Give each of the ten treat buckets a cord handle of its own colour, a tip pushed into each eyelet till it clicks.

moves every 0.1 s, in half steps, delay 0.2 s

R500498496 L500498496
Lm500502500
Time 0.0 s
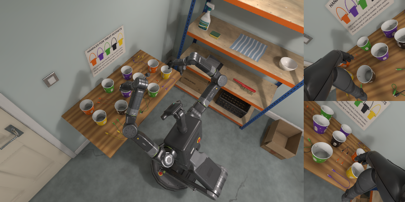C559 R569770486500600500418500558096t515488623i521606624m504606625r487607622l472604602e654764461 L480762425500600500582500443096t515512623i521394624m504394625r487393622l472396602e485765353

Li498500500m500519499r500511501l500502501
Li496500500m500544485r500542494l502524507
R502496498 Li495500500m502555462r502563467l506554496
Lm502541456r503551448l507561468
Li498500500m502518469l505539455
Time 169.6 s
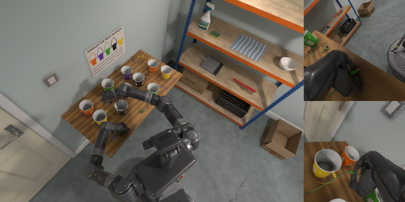C559 R435795420482598501402482505000t518536607i519554608m507546563r490543556l478542551e542764402 L467839374502600495410500456012t517472607i518434608m507456574r490460566l478461560e431795293

Lt501495500i501505500
Li501505500
Li500505500
Li500505500
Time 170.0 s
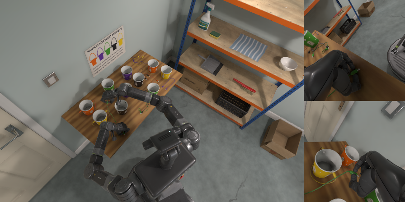C559 R435795420482598501402482505000t518536607i519554608m507546563r490543556l478542551e542764402 L467839374502600495410500456007t517468607i518437608m507456574r490460566l478461560e431795293

Lt500499500i501505500
Lt500498500i501506500
Lt500497500i501505500
Lt500500499i500501499
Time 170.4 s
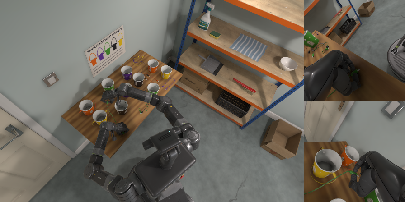C559 R435795420482598501402482505000t518536607i519554608m507546563r490543556l478542551e542764402 L467839374502600495410500456002t518466607i519443608m507456574r490460566l478461560e431795293

Lt500499498i500502498m500500499r500500499l501500499
Lt500497497i500503497m500500497r500500497l501500497
Lt500497498
Lt501497499i501504498m500500497r500500497l501500497
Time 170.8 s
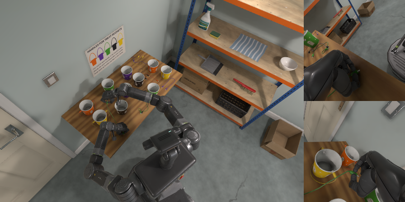C559 R435795420482598501402482505000t518536607i519554608m507546563r490543556l478542551e542764402 L467839374502600495410500456000t518466606i519445608m507456574r490460566l479461559e431795293

Lt500497499m500500497r500500497l501500497
Lm500500497
Lm500500497r500500497l500500498
Lt501493497i501507496m500500497r500499498l500499499
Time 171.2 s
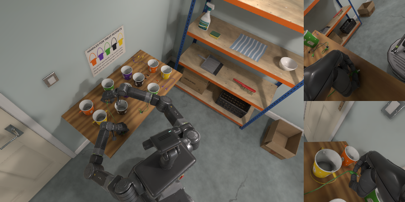C559 R435795420482598501402482505000t518536607i519554608m507546563r490543556l478542551e542764402 L467839374502600495410500456000t518465606i519445608m507456570r490460562l479461555e431795293

L502494498t501489494i502511493m500500497l500499499
L502488498t502487493i503513492m500500497r500499498l500499499
R502496498 L500482498t502486493l500499498
R502492498500502498500 L498470496502498500500i503513492m500499498r499499498
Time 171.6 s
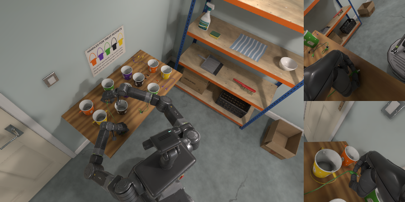C559 R435795420482598501402482505000t518536607i519554608m507546563r490543556l478542551e542764402 L467839374502600495410500456000t518465606i519446608m507456566r490459559l479460554e431795293

R502488498500506498500 L494454494502496500500e482480494
R504482498500512498500 L488432490502492500500t501487493r500499498l500499499
R506476498500516500500 L484414486502488500500
R506470498500520500500 L480398482502486498500
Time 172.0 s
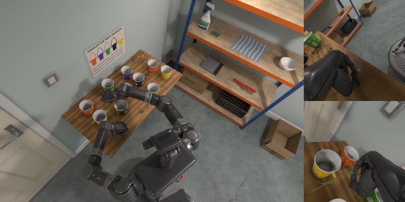C559 R435793420483599502402483508000t518536607i519554608m507546563r490543556l478542551e541763402 L466832374502600496411500454000t518464606i519446608m507455564r490459557l479459552e429793292

R506466496500522498500 L480390480502484498500
R506466496500522498500 L478388478502484498500i503514491m500500499r499499499
R506466498500522498500 L478388478502484498500
R508468498498524498500 L476390480502484498500
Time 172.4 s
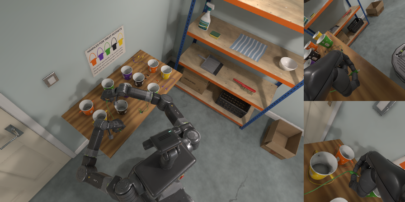C559 R436787419485599504404484523000t518536607i519554608m507546563r490543556l478542551e542760403 L461809370504600499417502444000t518464605i519446608m507455563r490458556l478458551e421785289

R508468496498524498500 L474396482504484500500
R514474492500526498500 L466412485504482500500
R518476490500530498500 L460430487502482498500
R526484488498534496500 L452452491502484498500
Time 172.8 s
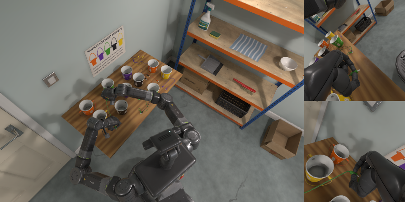C559 R437782419486599505408486537000t518536607i519554608m507546563r490543556l478542551e542758403 L457791367504600501423504436000t518464605i519446608m507455563r490457556l478458551e417779287

R530488485496536496500 L444470495502484498500
R534492483498538496500 L440482497504484498500
R536494481498540498500e500494502 L438486497504482500500
R536494479498540498500e498490502 L438488497504482500500
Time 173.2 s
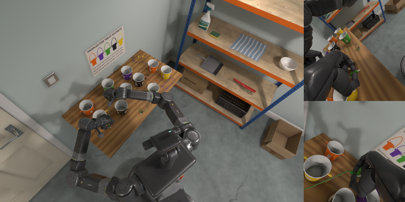C559 R442779417490599506419488558000t518536607i519554608m507546563r490543556l478542551e543756404 L446783366506600504431507428000t518464606i519446608m507455563r490457556l478458551e414774283

R536494479496540496500 L438488497502482500500
R536492481496540496500 L438488497502484500500
R536494481498540496500 L436486497504482500500
R534494479498538496500 L440488499504482500500
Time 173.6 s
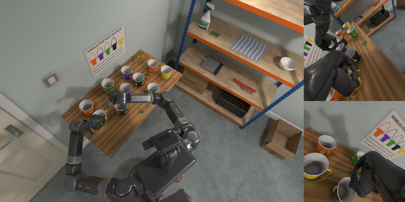C559 R449779413493600507438490578000t518536607i519554608m507546563r490543556l478542551e543755404 L433780365506600507440509420000t518464606i519446608m507455563r490457556l478458551e412773278

R534496477496540498500 L444488505504482500500
R530498471496540498500e480492490 L450490515504484500500
R525504468496540498500e478484490 L458492527504484498500
R521506462496538500500e476478490 L469494541504484498500
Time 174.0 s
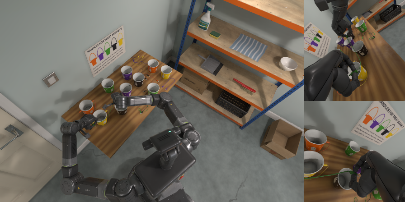C559 R455778409496600506461493592000t518536607i519554608m507546563r490543556l478542551e541755403 L421778366505599510450511414000t518464606i519446608m507455563r490457556l478458551e411771275

R517508456496540502500e476482488 L477496552504482500500t501488494i503514489
R515510454496540502500e470478485 L481496560502482500500
R513510450494538502500e470462485 L483496562504482500500
R513512450494538502500e474444486 L483498562504484500500
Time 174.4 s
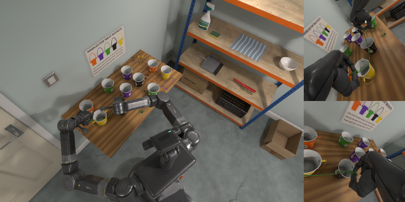C559 R459780401497600505488495599000t518536607i519554608m507546563r490543556l478542551e536751401 L414778374506599513461514409000t518464606i519446608m507455563r490457556l478458551e411770280

R513512452496540502500e472438482 L483498560504484500500
R513520456496538502500e476454482 L485502556504484500500
R511534460496532502500e476482482 L489506550504486502500
R507556468496524502500e482498486 L495518540502490502500
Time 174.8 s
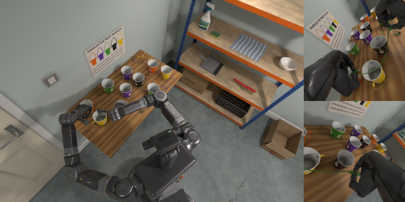C559 R461783392496600503514498599000t518536607i519554608m507546563r490543556l478542551e531742399 L410778387505599515471516406000t518464606i519446608m507455563r490457556l478458551e413768289

R504576476498514502500e482496486 L503526530502494500500
R500592484498508500500e484492486 L506534520502496500500
R500604488e480508484 L508542512
R500608490e482534486 L508542508
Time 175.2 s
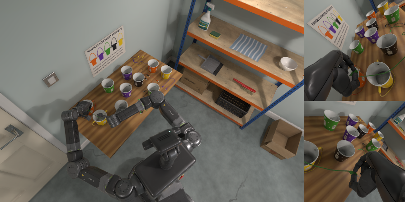C559 R461798385495600502529500596000t518536607i519554608m507546563r490543556l478542551e526739395 L409783395504598517477517404000t518464606i519446608m507455563r490457556l478458551e416769295

R498608490e484554486 L510540508
R498600494 L510540508
R500584494e494568488 L508534506
R502568496e504574492 L506526504
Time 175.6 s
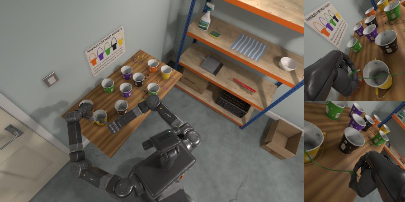C559 R460817384496600501530500596000t518536607i519554608m507546563r490543556l478542551e523745392 L410791396504598517478517404000t518464606i519446608m507455563r490457556l478458551e417772295

R502552496e504560492 L506518502
R502540498e504546492 L504514500
R502534498e506542492 L504514500
R502530500e508542494 L502512500
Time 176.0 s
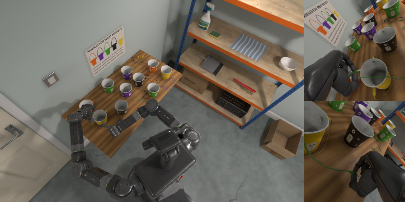C559 R460830383496600501530500596000t518536607i519554608m507546563r490543556l478542551e522758390 L411796397504598517478517404000t518464606i519446608m507455563r490457556l478458551e418775295

R502526500e506536494 L502510500
R502520500e504526494 L502506500
R502512500 L504502500
R502506500
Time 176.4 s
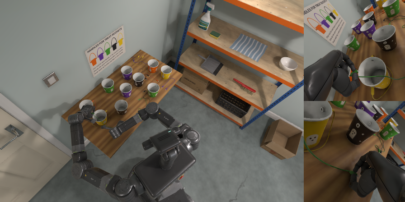C559 R460837383496600501529500596000t518536607i519554608m507546563r490543556l478542551e523766389 L411799397504598517478517404000t518464606i519446608m507455563r490457556l478458551e419777294

R504504498500500502500
R502500498
R502498500
hold
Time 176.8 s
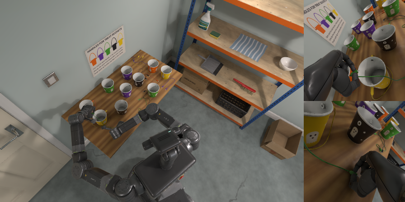C559 R460838383495600501529500596000t518536607i519554608m507546563r490543556l478542551e524768388 L411800397504598517478517404000t518464606i519446608m507455563r490457556l478458551e419777294

hold
hold
hold
R504498502 L504496500
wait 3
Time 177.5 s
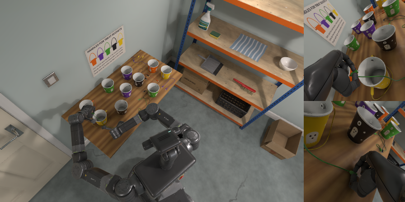C559 R460838383495600501530500596000t518536607i519554608m507546563r490543556l478542551e524768388 L411800397504598517478518404000t518464606i519446608m507455563r490457556l478458551e419777294

Rt501509496i503488491
Rt500503499i501496498
Rt500499500i500501500
Rt500498500
Rt500498500i500502500
Rt500497501i500503500
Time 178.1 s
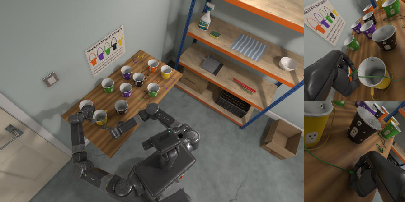C559 R460838383495600501529500596000t518535607i519555608m507546563r490543556l478542551e524768389 L411800398504598517478518404000t518464606i519446608m507455563r490457556l478458551e419777294

Rt500495500i499508500m500499503r500499502l500499501
Rt500493501i499509500m500498507r500497503l501497503
Rt500496500m500498507r500498506l500499504
Rt500499499m500499507r500499504l500499503
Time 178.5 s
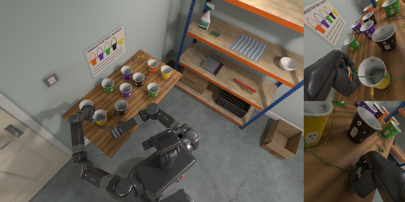C559 R460838383495600501530500596005t518532607i519559608m507545563r490542556l478542551e524768389 L411800398504598517478518404000t518464606i519446608m507455563r490457556l478458551e419777294

Rm500500505r500500503l501499506
Ri500500499r500500502
R502496500r500500502
R502494500r500500502
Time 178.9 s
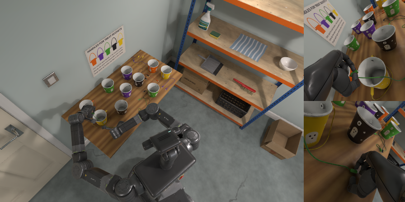C559 R460838383495600501530500596011t518528607i518566608m507543572r490540562l478539556e524768389 L411800398504598517478518404000t518464606i519446608m507455563r490457556l478458551e419777294

R502488500m499500501r500500502
R502482500r500500502
R504474500m500500501
R504454500
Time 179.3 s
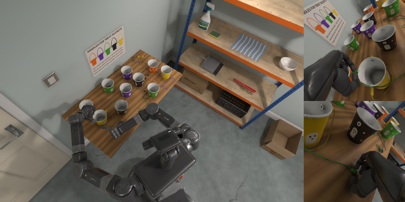C559 R460838383495600501529500596011t518528606i518565607m506543574r490540564l479539559e524767389 L411800398504598517478518404000t518464606i519446608m507455563r490457556l478458551e419777294

R502434500
R502432500e498462510
R502446498500496500500 Lt500488495i503515489
R502466498502476500500
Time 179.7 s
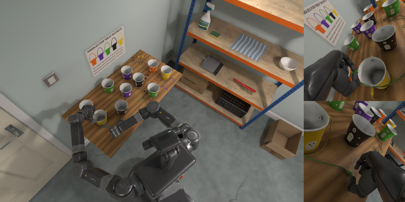C559 R460829383495600501530500596011t518528606i518566607m506543574r490540566l479539559e525764391 L411800398504598517478518404000t518464606i519446608m507455563r490457556l478458551e419777294

R502486500504452498500
R504496502504430498500
R504498500504418498500e549468541
R504498500504410500500
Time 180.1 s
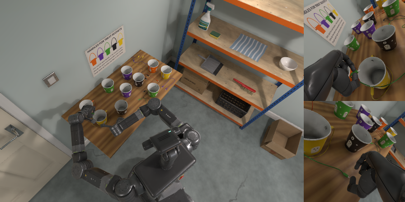C559 R460822383495600502514499599011t518528606i518566607m506543574r490540566l479539559e527758394 L411800397504598517478518404000t518464606i519446608m507455563r490457556l478458551e419777294

R504498498504410500500e561468541
R502498498504410500500
R502498498504410498500e563468533
R502498500504408498500
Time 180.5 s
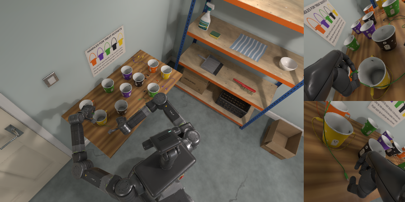C559 R460822383495600502457496590011t518528606i518566607m506543574r490540566l479539559e537752402 L411800398504598517478517404000t518464606i519446608m507455563r490457556l478458551e419777294

R504496500504410500500e554464523
R504498500502408500500
R502498500502412500500
R500496502502430500500
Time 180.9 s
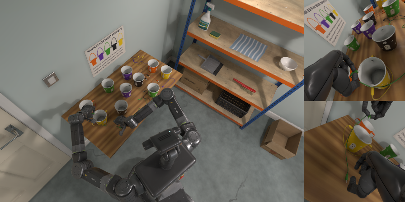C559 R460822383496600502412495548011t518528606i518566607m506543574r490540566l479539559e548746407 L411800398504598517478518404000t518464606i519446608m507455563r490457556l478458551e419777294

R500496502502450500500e492450494
R500496500500462500500
R502498498500466500500
R502498500500466500500
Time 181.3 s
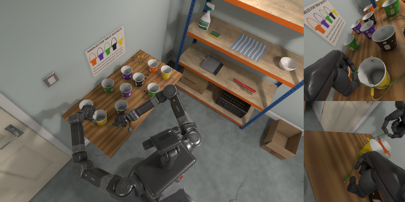C559 R460822383495600502400495500011t518528606i518566607m506543574r490540566l479539559e551737408 L411800398504598517478517404000t518464606i519446608m507455563r490457556l478458551e419777294

R502498502502470500500e468458479
R498494504504474502500e498502498
R502498496502476500500
R502498498500476500500
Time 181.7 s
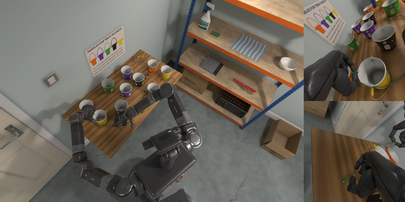C559 R460822384495600502403496477011t518528606i518566607m506543574r490540566l479539559e544725404 L411800398504598517478518404000t518464606i519446608m507455563r490457556l478458551e419777294

R504500498500476500500
R504498500500476500500e528568516
R502498498502476500500
R502498498502470500500e516566506
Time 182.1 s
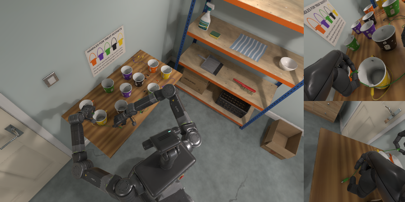C559 R460822383495600502408496462011t518528606i518566607m506543574r490540566l479539559e550736408 L411800398504598517478517404000t518464606i519446608m507455563r490457556l478458551e419777294

R502498500504448498500e504586498
R504498500504426498500
R502498500504416500500
R500498498502418500500
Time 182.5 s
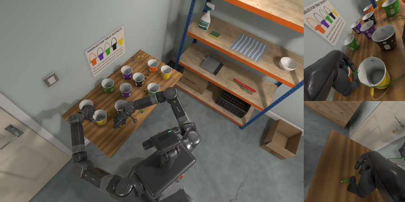C559 R460822383495600502419498441011t518528606i518566607m506543574r490540566l479539559e553749409 L411800397504598517478517404000t518464606i519446608m507455563r490457556l478458551e419777294

R500498496502432500500e444514475
R502498496502452500500
R504498500502474500500
hold
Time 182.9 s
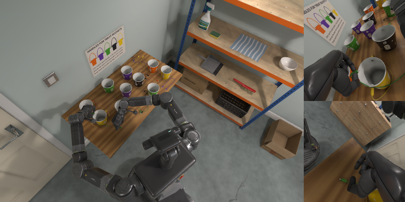C559 R460822383495600501460499408011t518528606i518566607m506543574r490540566l479539559e544758404 L411800398504598517478517404000t518464606i519446608m507455563r490457556l478458551e419777294

hold
R502498498
hold
hold
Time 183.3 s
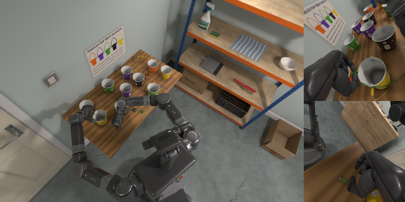C559 R460822383495600501471499404011t518528606i518566607m506543574r490540566l479539559e541758403 L411800398504598517478518404000t518464606i519446608m507455563r490457556l478458551e419777294

hold
hold
hold
hold
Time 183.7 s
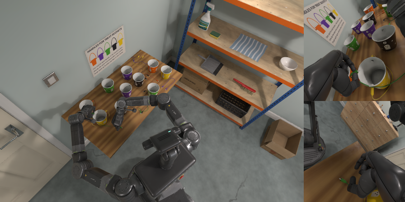C559 R460822383495600501471499404011t518528606i518566607m506543574r490540566l479539559e541758403 L411800398504598517478518404000t518464606i519446608m507455563r490457556l478458551e419777294

hold
hold
hold
hold
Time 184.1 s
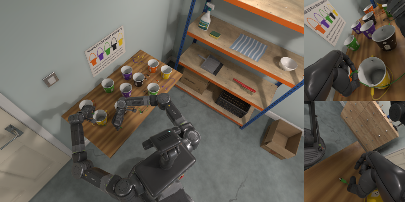C559 R460822383495600501471499404011t518528606i518566607m506543574r490540566l479539559e541758403 L411800398504598517478518404000t518464606i519446608m507455563r490457556l478458551e419777294

hold
hold
hold
hold
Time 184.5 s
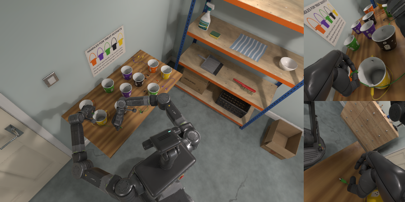C559 R460822383495600501471499404011t518528606i518566607m506543574r490540566l479539559e541758403 L411800398504598517478518404000t518464606i519446608m507455563r490457556l478458551e419777294

hold
hold
hold
hold
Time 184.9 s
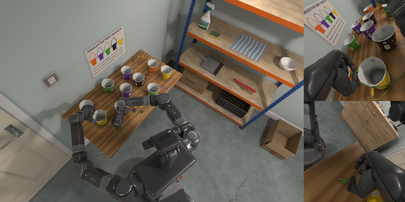C559 R460822383495600501471499404011t518528606i518566607m506543574r490540566l479539559e541758403 L411800398504598517478518404000t518464606i519446608m507455563r490457556l478458551e419777294

hold
hold
hold
hold
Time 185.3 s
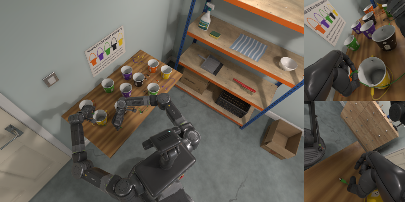C559 R460822383495600501471499404011t518528606i518566607m506543574r490540566l479539559e541758403 L411800398504598517478518404000t518464606i519446608m507455563r490457556l478458551e419777294

R500508508500498494500
R496520514498498488500
R494540516496496484500
R496554512496496486500
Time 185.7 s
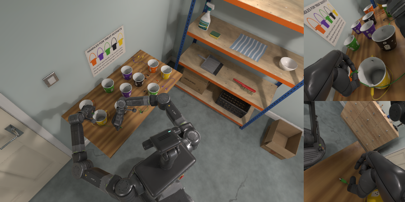C559 R460823384496600501471500404011t518528606i518566607m506543574r490540566l479539559e540758403 L411800398504598517478518404000t518464606i519446608m507455563r490457556l478458551e419777294

R500558506
R502548502
R504534502
R504522500
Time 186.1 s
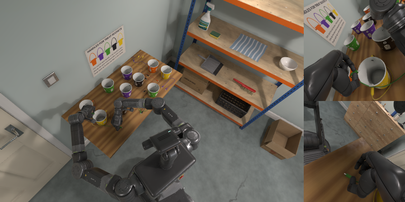C559 R459833386505600498473499404011t518528606i518566607m506543574r490540566l479539559e532764396 L411800398504598517478517404000t518464606i519446608m507455563r490457556l478458551e419777294

R502514500
R502510498
hold
hold
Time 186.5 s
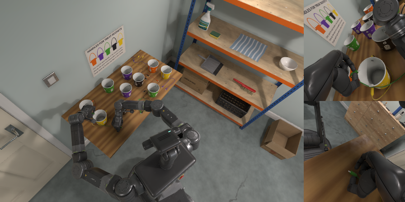C559 R459839387505600498473500404011t518528606i518566607m506543574r490540566l479539559e531768394 L411800398504598517478518404000t518464606i519446608m507455563r490457556l478458551e419777294

hold
hold
Rt500505500i500496500
R502498500 Li504515488
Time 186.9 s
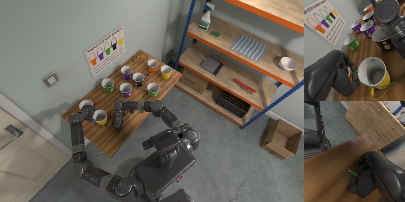C559 R459839386505600499473500404011t518528606i518566607m506543574r490540566l479539559e531768394 L411800397504598517478518404000t518464606i519446608m507455563r490457556l478458551e419777294

Ri500495500
Ri501495500
Rt500501500i501495500
Rt500501500i501495500
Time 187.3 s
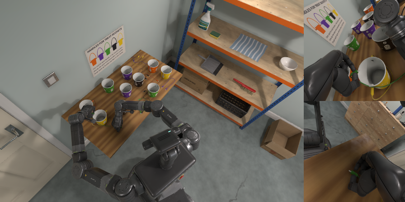C559 R459839387505600499473500404005t518533606i518562608m506543574r490540566l479539559e531768394 L411800398504598517478518404000t518465606i519446608m507455563r490457556l478458551e419777294

Rt500503500i500495500
Rt500503500i500495500
Rt500499500i500500499
Rt500501498i500498498m500500498r500500499l500501499
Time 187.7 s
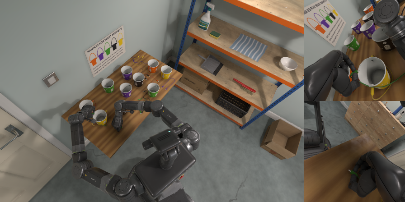C559 R459839386505600499473500404000t518534607i519556608m506543574r490540566l479539559e531768394 L411800398504598517478518404000t518465606i519446608m507455563r490457556l478458551e419777294

Rt500503498m500500497r500500497l500500497
Rt500504498i500497499m500500497
Rm500500497r500500497l501500497
Ri501496499m500500497r500500497
